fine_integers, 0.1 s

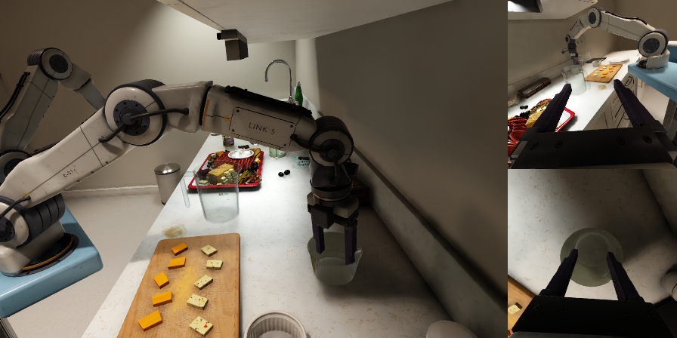R 698 -603 958, 14 1 -99, 2 -100 0, 54. L 608 78 1101, -14 -99 -7, -98 14 -12, 80. Camera 296 -838 1336, 61 69 -38, 72 -69 -8
69844,-60260,95791,-31288,-270,-2136,5425,60770,7751,110135,10848,-14111,11649,8000

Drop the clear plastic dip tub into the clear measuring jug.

69853,-60263,95972,-31290,-270,-2158,8000,60765,7751,110136,10845,-14112,11648,8000
